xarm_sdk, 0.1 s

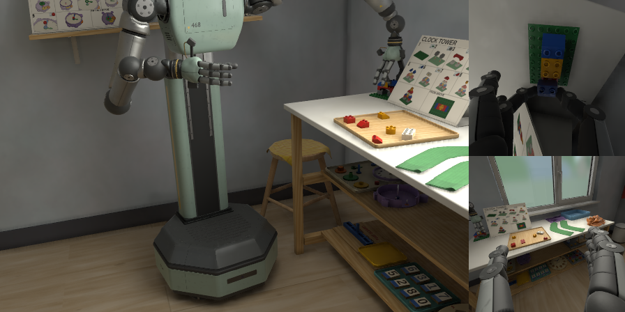R 490 -95 1020, 54 84 -7, 84 -54 -2, 126, tips 0 -75 145, 23 74 147, 0 74 147, -23 74 147. L 273 777 838, 5 -3 -100, 2 100 -3, 24, tips 0 22 144, 23 -80 144, 0 -20 146, -23 -77 145. Base. Camera 1791 -694 1253, -86 39 -34, 44 90 -7
right.set_servo_cartesian([490.3, -94.7, 1020.3, -161.9, -85.7, 39.1])
right.set_gripper_position(850)
right.move_thumb(0.0, -75.3, 145.1)
right.move_index(23.0, 73.6, 146.7)
right.move_middle(0.0, 73.6, 146.7)
right.move_ring(-23.0, 73.6, 146.7)
left.set_servo_cartesian([272.6, 776.8, 838.4, -178.3, 2.9, 178.7])
left.set_gripper_position(164)
left.move_thumb(0.0, 22.0, 143.7)
left.move_index(23.0, -80.5, 144.4)
left.move_middle(0.0, -20.0, 145.6)
left.move_ring(-23.0, -77.2, 145.5)
base.move(0.0, 0.0, 0.0)

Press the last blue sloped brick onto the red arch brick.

right.set_servo_cartesian([490.2, -94.5, 1020.4, -161.9, -85.7, 39.0])
left.set_servo_cartesian([266.2, 780.1, 833.1, -177.6, 2.1, 178.3])
left.set_gripper_position(66)
left.move_thumb(0.0, -8.8, 128.3)
left.move_index(23.0, -80.4, 144.4)
left.move_middle(0.0, 24.7, 117.0)
left.move_ring(-23.0, -77.1, 145.6)
